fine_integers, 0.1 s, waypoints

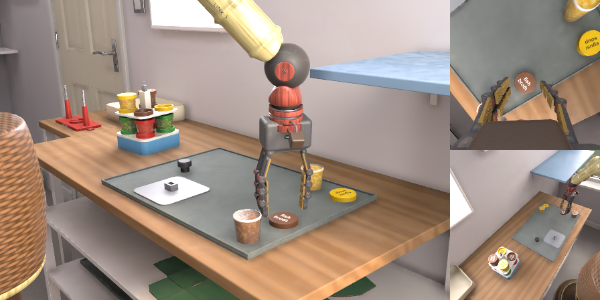R 525 -480 855, 5 9 -99, 87 -50 0, 71. Base. Camera -173 -1149 1259, 61 74 -29, 76 -64 -4
52490,-47955,85529,-26720,-15467,-1421,7146,0,0,0

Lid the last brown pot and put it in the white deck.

52618,-47802,83329,-26860,-15319,-1471,7148,59,-11,-1
